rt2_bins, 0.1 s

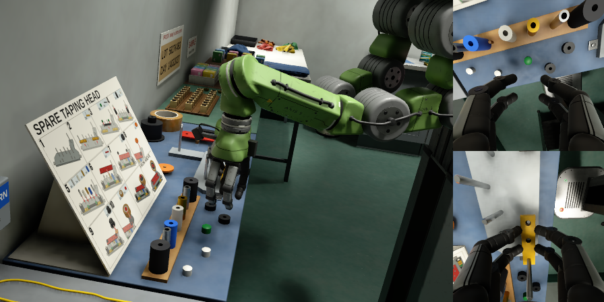R 486 66 51, -1 1 -100, -100 0 1, 19, tips 18 -17 146, 18 17 146, -18 17 146, -18 -18 146. L 467 320 98, 0 0 -100, -26 -97 0, 38, tips 18 27 147, 18 -27 147, -18 -27 147, -18 27 147. Base. Camera 417 1182 525, 7 -93 -35, -98 -12 13

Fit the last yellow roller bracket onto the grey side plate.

0 128 128 126 128 128 128 248 128 128 128 128 128 128 128 128 128 128 128 128 128 128 128 128 128 128 179 128 128 128 128 128 128 128 128 128 128 128 128 128 128 128
